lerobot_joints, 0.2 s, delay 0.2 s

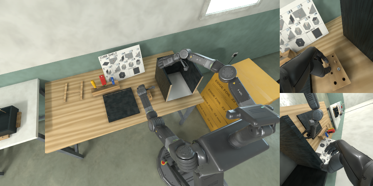R joints 104 5 -123 38 -26 44 92, 700 -14 1097, 50 -1 -86, 2 100 0, 44, tips 15 17 125, 21 76 125, 4 76 125, -12 77 122, -28 79 109. L joints 52 5 -14 36 30 -49 -2, 680 161 822, -2 -25 -97, -100 7 0, 6, tips 15 -32 124, 15 -62 126, 6 -44 74, -10 -40 66, -21 -39 59. Torso joints 359. Base. Camera 9 461 2033, 48 -18 -86, -37 -93 -2
{"right_j1.pos": 103.7, "right_j2.pos": 5.4, "right_j3.pos": -123.0, "right_j4.pos": 38.3, "right_j5.pos": -26.4, "right_j6.pos": 43.6, "right_j7.pos": 92.3, "right_grip.pos": 45, "right_thumb_x.pos": 15.1, "right_thumb_y.pos": 17.4, "right_thumb_z.pos": 124.6, "right_index_x.pos": 20.8, "right_index_y.pos": 76.3, "right_index_z.pos": 125.3, "right_middle_x.pos": 4.1, "right_middle_y.pos": 75.8, "right_middle_z.pos": 125.4, "right_ring_x.pos": -12.2, "right_ring_y.pos": 77.0, "right_ring_z.pos": 121.8, "right_little_x.pos": -27.7, "right_little_y.pos": 78.8, "right_little_z.pos": 109.2, "left_j1.pos": 51.6, "left_j2.pos": 5.1, "left_j3.pos": -14.0, "left_j4.pos": 35.5, "left_j5.pos": 29.8, "left_j6.pos": -48.9, "left_j7.pos": -1.8, "left_grip.pos": 6, "left_thumb_x.pos": 14.9, "left_thumb_y.pos": -31.8, "left_thumb_z.pos": 124.3, "left_index_x.pos": 15.5, "left_index_y.pos": -61.6, "left_index_z.pos": 125.6, "left_middle_x.pos": 6.1, "left_middle_y.pos": -43.7, "left_middle_z.pos": 74.5, "left_ring_x.pos": -9.7, "left_ring_y.pos": -40.4, "left_ring_z.pos": 65.6, "left_little_x.pos": -21.2, "left_little_y.pos": -39.3, "left_little_z.pos": 59.5, "t1.pos": 359.1, "forward.pos": 0.0, "left.pos": 0.0, "turn_left.pos": 0.0}

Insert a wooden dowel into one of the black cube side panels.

{"right_j1.pos": 103.7, "right_j2.pos": 5.4, "right_j3.pos": -123.0, "right_j4.pos": 38.3, "right_j5.pos": -26.4, "right_j6.pos": 43.6, "right_j7.pos": 92.3, "right_grip.pos": 46, "right_thumb_x.pos": 15.2, "right_thumb_y.pos": 17.0, "right_thumb_z.pos": 124.6, "right_index_x.pos": 20.8, "right_index_y.pos": 76.3, "right_index_z.pos": 125.2, "right_middle_x.pos": 4.1, "right_middle_y.pos": 76.0, "right_middle_z.pos": 125.5, "right_ring_x.pos": -12.3, "right_ring_y.pos": 76.8, "right_ring_z.pos": 121.7, "right_little_x.pos": -27.6, "right_little_y.pos": 78.6, "right_little_z.pos": 109.2, "left_j1.pos": 51.6, "left_j2.pos": 5.1, "left_j3.pos": -14.0, "left_j4.pos": 35.6, "left_j5.pos": 29.8, "left_j6.pos": -48.9, "left_j7.pos": -1.8, "left_grip.pos": 0, "left_thumb_x.pos": 14.9, "left_thumb_y.pos": -40.2, "left_thumb_z.pos": 124.4, "left_index_x.pos": 16.8, "left_index_y.pos": -51.5, "left_index_z.pos": 126.0, "left_middle_x.pos": 6.1, "left_middle_y.pos": -43.6, "left_middle_z.pos": 74.5, "left_ring_x.pos": -9.7, "left_ring_y.pos": -40.5, "left_ring_z.pos": 65.7, "left_little_x.pos": -21.0, "left_little_y.pos": -39.3, "left_little_z.pos": 59.6, "t1.pos": 359.1, "forward.pos": 0.0, "left.pos": 0.0, "turn_left.pos": 0.0}
